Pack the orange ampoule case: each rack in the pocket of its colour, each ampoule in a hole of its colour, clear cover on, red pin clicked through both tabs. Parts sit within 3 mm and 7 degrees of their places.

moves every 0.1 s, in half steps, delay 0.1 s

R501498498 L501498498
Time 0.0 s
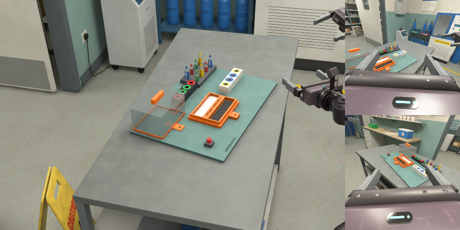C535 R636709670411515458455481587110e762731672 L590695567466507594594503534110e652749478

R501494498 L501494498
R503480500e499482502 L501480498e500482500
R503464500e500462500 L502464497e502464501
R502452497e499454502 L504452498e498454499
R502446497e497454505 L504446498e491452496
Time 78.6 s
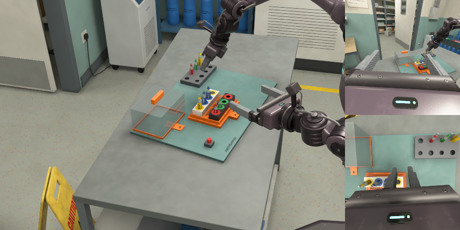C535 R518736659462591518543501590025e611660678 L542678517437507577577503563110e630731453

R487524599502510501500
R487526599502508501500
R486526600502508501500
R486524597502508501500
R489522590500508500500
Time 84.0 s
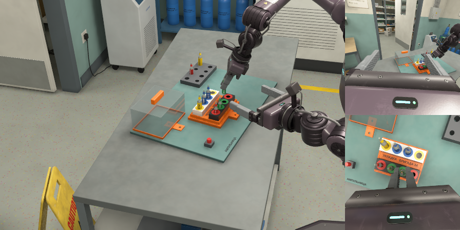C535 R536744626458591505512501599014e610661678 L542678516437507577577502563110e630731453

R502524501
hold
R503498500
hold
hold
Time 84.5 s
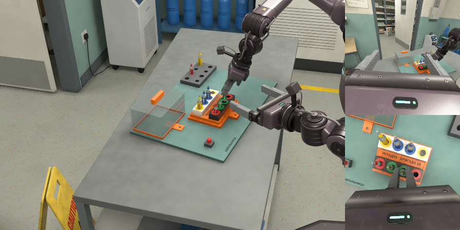C535 R536747626458591504512501599014e610662678 L542677516437507577577503563110e630731453

R500504503500498503500
R500508503
R502510501502500501500
R502510501
R502516501
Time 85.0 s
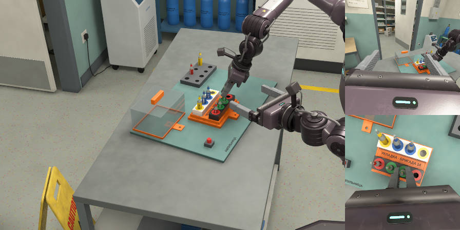C535 R536749626457590505512500599014e609663678 L542678516437507577577503563110e630731453

R502522501
R503524500
R503524500
R503514500
hold
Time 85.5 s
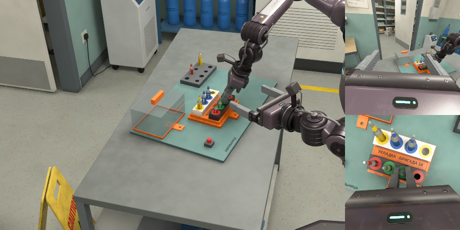C535 R536755626457590505512500599014e608666678 L542678516437507577577503563110e630731453

hold
R502500501
hold
R502500501500500500508
hold
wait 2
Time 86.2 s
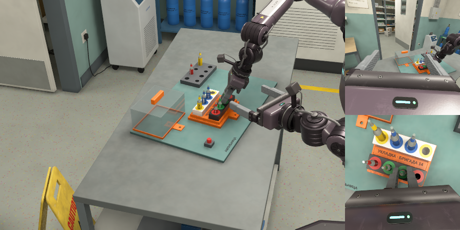C535 R536756626457590505512500599022e609666678 L542678516437507577577503563110e630731453

R503488500
R503470500
R500444500
R501420498e508464499
R494424520500504500500
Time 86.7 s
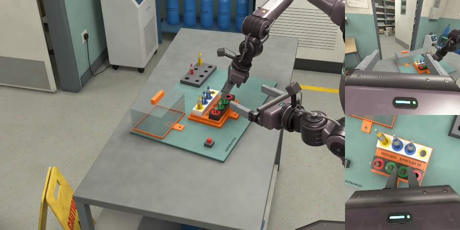C535 R536744626457590505512500599022e610661678 L542678516437507577577503563110e630731453

R480454554500510500500
R467486579500514500500
R459504591500514500500
R458514595500516500500
R459516594500516500500
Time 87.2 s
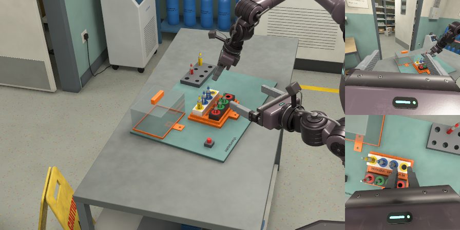C535 R526740647458590510524500597022e615662681 L542678517437507577577503563110e630731453

R459514594500516500500
R459512594500516500500e487498494
R460514592500516500503
R459512594502518501500
R460514592502518501500
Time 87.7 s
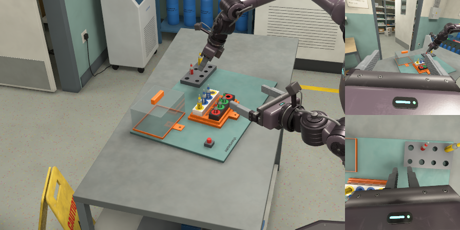C535 R515744673461591516539500592022e612663679 L542677517437507577577503563110e630731453

R460512589502516501500
R467510575500512500500
R477506554500510500500
R487502532
R496500512502502501500
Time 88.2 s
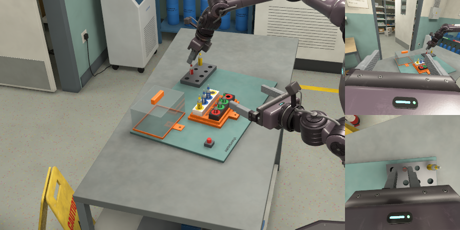C535 R507747691463591520548500588025e605665675 L542678517437507577577503563110e630731453

hold
hold
hold
R503510500
R504524498500502500500
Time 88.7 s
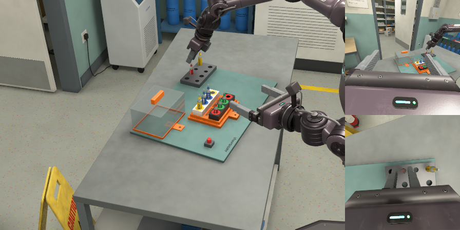C535 R507748691463590521549500587025e605666675 L542678517437507577577503563110e630731453

R504538498
R503546500
R503540500
R504530498
R503514500
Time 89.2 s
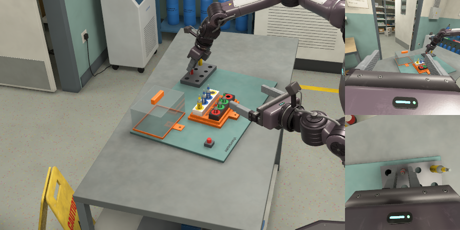C535 R507759691463591521549500587025e603670675 L542678517437507577577503563110e630731453

R503502500
hold
R503498500500500500487
R503498500
hold
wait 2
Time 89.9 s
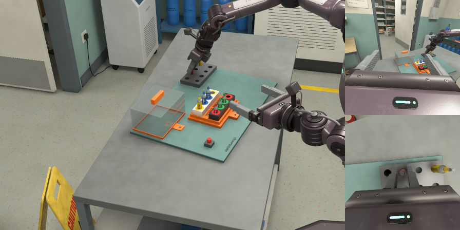C535 R507760691463591521549500587014e603671675 L542678517437507577577503563110e630731453

hold
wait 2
R503480500
R503458500
R505436493
R511426484500498500500e514464505
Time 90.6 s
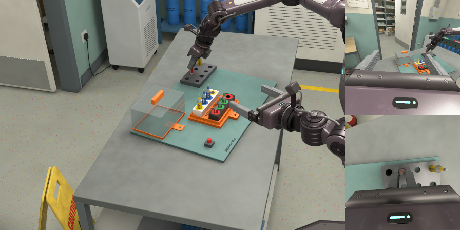C535 R507752691463591521549500587014e605668676 L542678517437507577577503563110e630731453

R528438456500492500500
R545462429500488500500
R552478414500486500500
R554484411500486500500
R556486410498486499500
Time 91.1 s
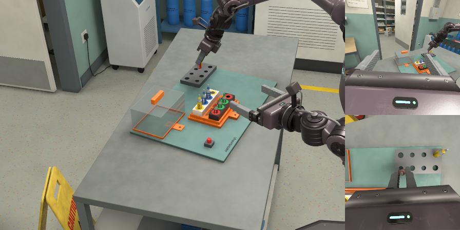C535 R518742672461590517540500592014e615663681 L542677517437507577577503563110e630731453

R556488410498486499500
R556488410498486499500
R556486410498486499500e510488502
R556486410498486499500
R554492411498486499500
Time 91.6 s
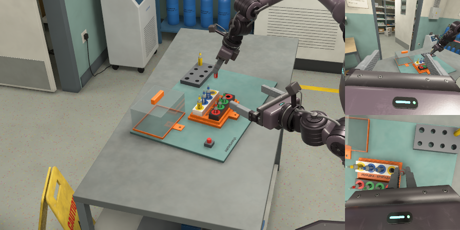C535 R533738647459591511527501596014e620661682 L542677517437507577577503563110e630731453

R548512424498488499500
R538534439500490500500
R522544464
R508540489
R503524500
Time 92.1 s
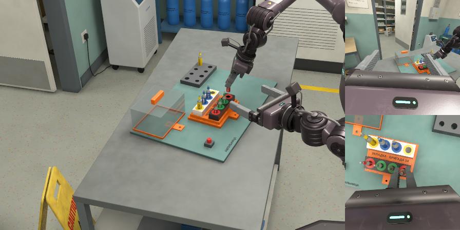C535 R541746634459591508521501598014e617663682 L542678516437507577577503563110e630731453

R503508502
hold
hold
R500502500497498500500
R499506502
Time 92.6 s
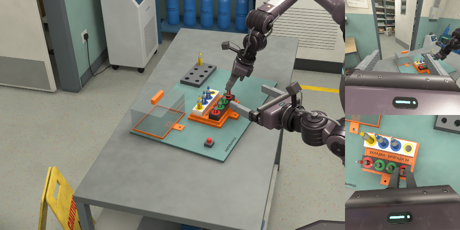C535 R541748634458591507520502598014e618664682 L542678516437507577577503563110e630731453

R502508504
R502510501
R503516500
R503522500
R502524501
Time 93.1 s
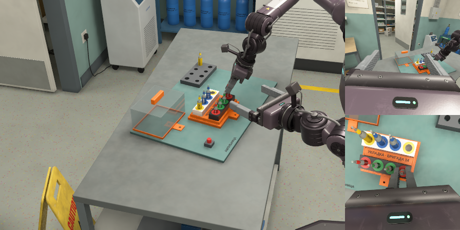C535 R541752635459591506520502598014e618666682 L542678516437507577577503563110e630731453

R502522501
R503514500
hold
hold
hold
R503498500500500500508
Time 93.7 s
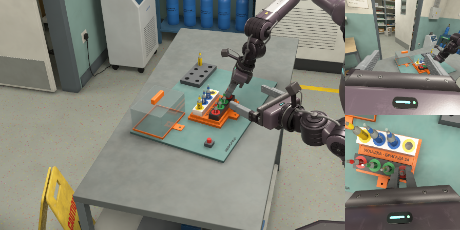C535 R541755635459591506520502598014e617667682 L542678516437507577577503563110e630731453

hold
hold
hold
R502488501
R502468501
R500440500e507474500
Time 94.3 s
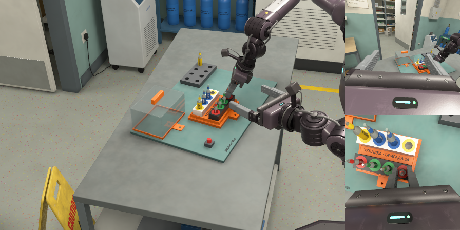C535 R541753635459591506520502598022e618666682 L542678516437507577577503563110e630731453

R500414503
R493420527500506500500
R482458565500512500500
R470492596502516501500
R466506608502518501500
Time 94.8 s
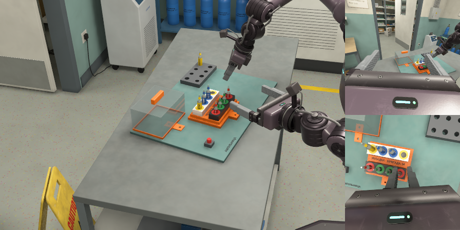C535 R538738644459591509525502597022e623663684 L542678516437507577577503563110e630731453

R467510606502518501503
R469510605502518501500e500500500
R469510605503518500500
R469508605502518501500
R468510602502518501500
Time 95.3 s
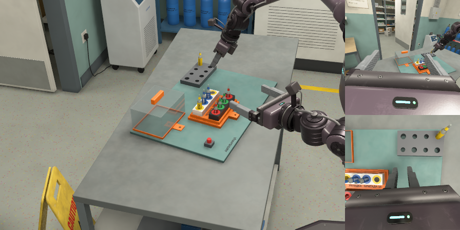C535 R528741674461591517541501591025e624664684 L542677516437507577577503563110e630731453

R467508604502518501500
R467510604502518501500
R468510602502518501500
R474506587502516501500e457500482
R483504563502512501500e463500484
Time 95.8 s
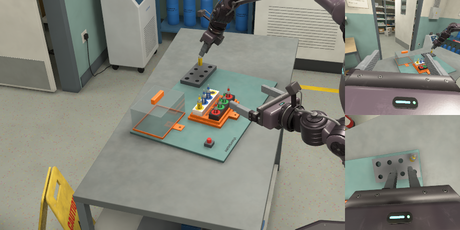C535 R519744702464590523556501583025e615665681 L542677517437507577577503563110e630731453

R489500536e476500488
R498500513502502501500
hold
hold
R503498500
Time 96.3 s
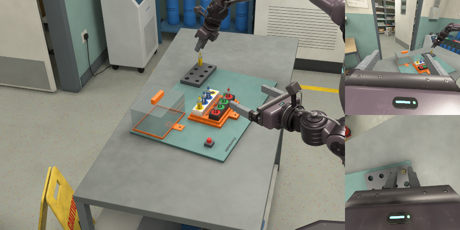C535 R517745710465590526559501580025e613665680 L542677517437507577577503563110e630731453

R503506500
R504520498501502498500
R504536498
R504550498502500501500
R504552501
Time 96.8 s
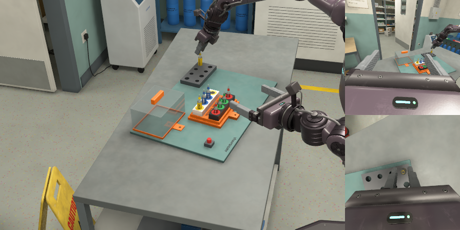C535 R517751710465590526560500580025e612668680 L542678517437507577577503563110e630731453

R503542500
R501524498
R502508497
hold
hold
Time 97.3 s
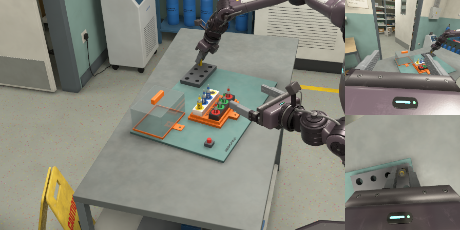C535 R517759710465590527560500580025e611671679 L542677517437507577577503563110e630731453

R503498500500500500490
hold
R501498498
hold
hold
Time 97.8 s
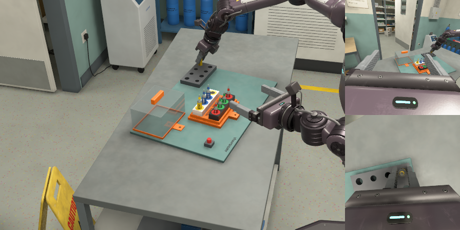C535 R517759710465590527560500580017e611671679 L542678517437507577577503563110e630731453

hold
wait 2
R503478500
R502456497
R503436492
R505426482500498500500
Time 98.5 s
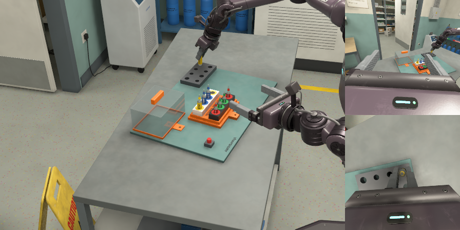C535 R517751709465590527560500580017e613668680 L542677517437507577577503563110e630731453

R509440448500494500500
R513462414500490500500e514478505
R516478397500488500500
R517484392500486500500
R517488395501486498500
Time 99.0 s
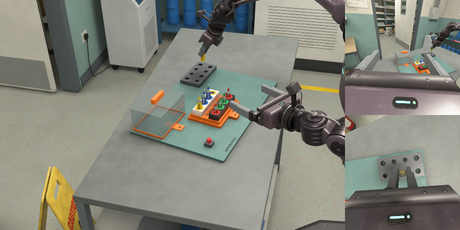C535 R520741687462590523552500585017e618663682 L542678517437507577577503563110e630731453

R515486394501486498500
R514486393500486500500
R515486394500486500500
R517486395498486499500e478484487
R518492398500488500500
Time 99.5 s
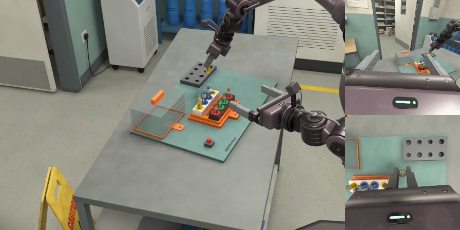C535 R524738658460590519540499592017e615661680 L542678517437507577577503563110e630731453

R515512408500490500500
R513532426498490499500
R507542459
R504542488
R502526501
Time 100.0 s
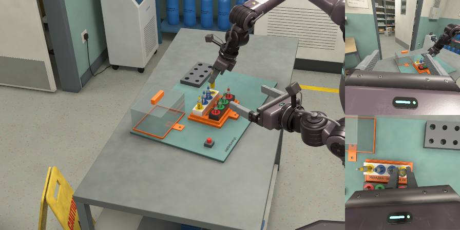C535 R526745642459590516534499594017e609663677 L542678516437507577577503563110e630731453

R503508502
hold
hold
R502502501
R502510501500498503500
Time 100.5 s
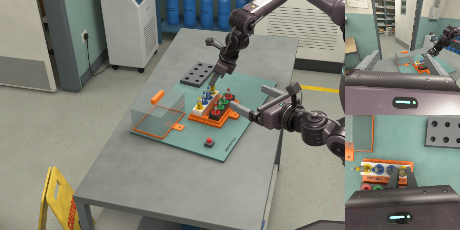C535 R526747642459590516534499594017e609663677 L542678516437507577577503563110e630731453

R503518502
R504522501500500500500
R503526500
R501528498
R502518501
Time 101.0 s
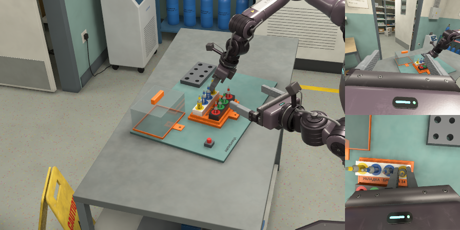C535 R526754643459590516534499594017e608666677 L542678516437507577577503563110e630731453

R502504501
hold
hold
R502498501500500500508
hold
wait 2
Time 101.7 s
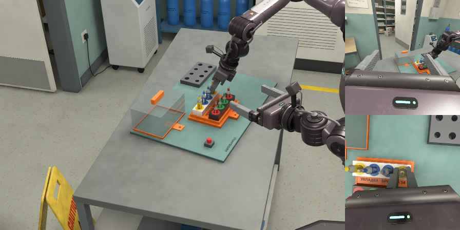C535 R526755643459590516534499594017e608666677 L542678516437507577577503563110e630731453

hold
hold
R503490500e495492497
R503472500e503484500
R501446498e507476500
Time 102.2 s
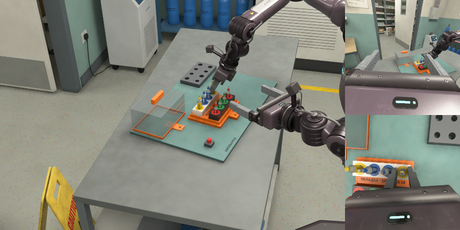C535 R526753643459590516534499594025e608664677 L542677516437507577577503563110e630731453

R501420498
R487416491500488500503
R461430475500468503500
R439454462500454503504
R426478456499446504500
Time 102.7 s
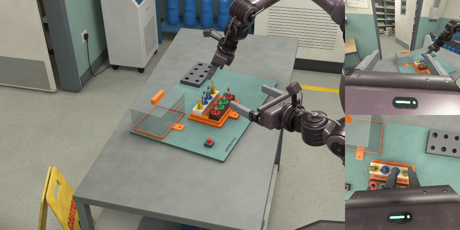C535 R520734639455589509518499598025e608659676 L542677516437507577577503563110e630731453

R424494455499442504503
R425498453499440504500
R427496451498440506500e453494462
R428496453498440506500e445494452
R430496454497440505505e440504443
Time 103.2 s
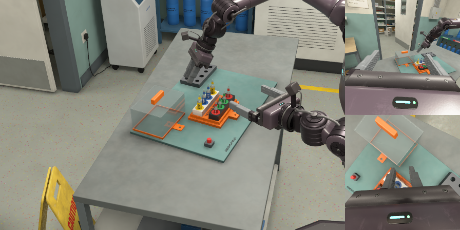C535 R499733626455587483464500593032e596658667 L542677516437507577577503563110e630731453

R430500454498440503500
R432500458498444503500
R440498461498450503500
R450498467498454503503
R459494474498464503500
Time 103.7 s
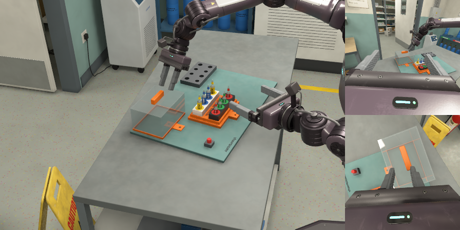C535 R480733615469586460421500562040e578661643 L542678516437507577577503563110e630731453

R472492481498474503500
R489494492498486503500
R500496500
hold
hold
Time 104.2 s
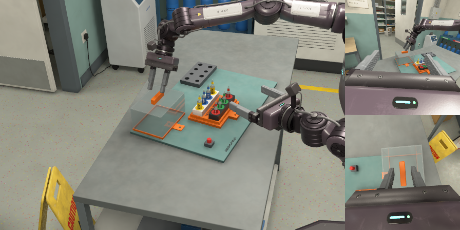C535 R474732611474585454412500548040e574666631 L542678516437507577577503563110e630731453

hold
hold
R508500503
hold
hold
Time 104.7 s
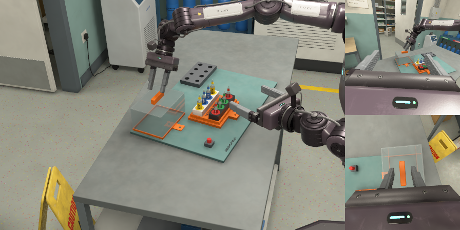C535 R474732611474585454412500548040e574665632 L542678516437507577577502563110e630731453

hold
hold
R506516499
R507532500
R506536502
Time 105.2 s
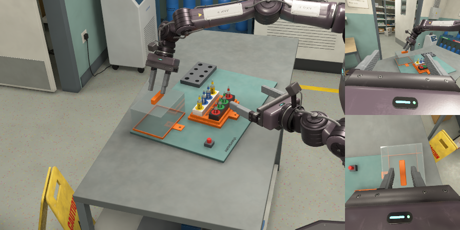C535 R475736611474585454412500548040e574667632 L542678516437507577577503563110e630731453

R506532502500500500500
R504520501
R504506501
hold
R506496502500500500472
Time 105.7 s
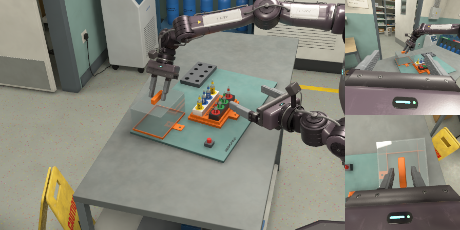C535 R475741611474585454412500548040e573670632 L542678516437507577577503563110e630731453

hold
hold
hold
hold
hold
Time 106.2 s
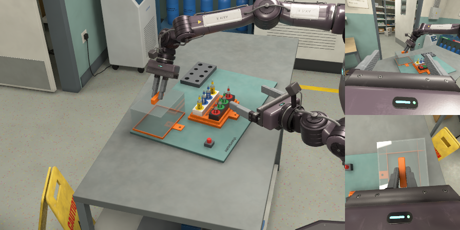C535 R475741611475585454412500548016e573670631 L542678516437507577577503563110e630731453

hold
R507498500500500500495
hold
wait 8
R507480500
R507458500
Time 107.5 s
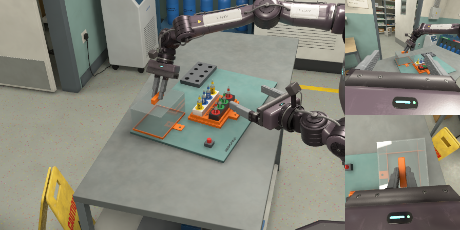C535 R475740611475585454412500548016e574669632 L542678516437507577577503563110e630731453

R506428502
R510410502
R523402506
R541410511
R566432521498502499500
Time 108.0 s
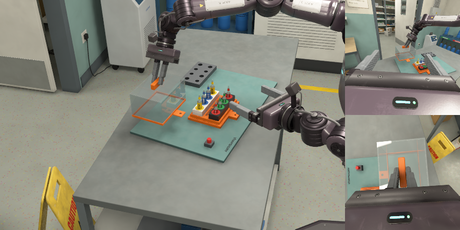C535 R477720612475585454412500548016e578654638 L542678516437507577577502563110e630731453

R587456526500500497500
R598476527
R601490526500498497500
R603496528
R601498526500500497500
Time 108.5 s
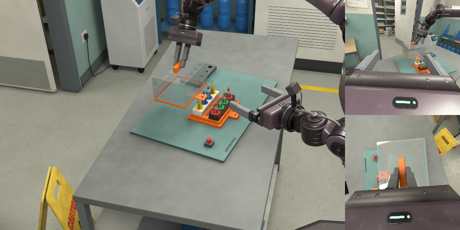C535 R501712618476586454412501548016e598646664 L542678517437507577577503563110e630731453

R597498526500500497500
R591498524
R572498519500500497500
R550500513e533500518
R525500505
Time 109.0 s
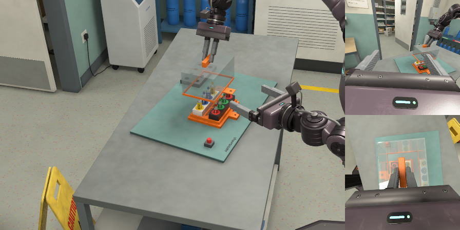C535 R524711624477586454412502548016e615648677 L542677517437507577577503563110e630731453

R509498501
hold
hold
hold
hold
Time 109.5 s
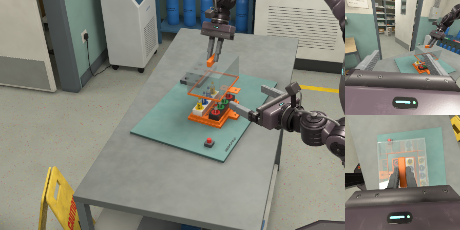C535 R526712625478586454412503548016e616648677 L542677517437507577577503563110e630731453

hold
R500496500
hold
R501498498
hold
hold
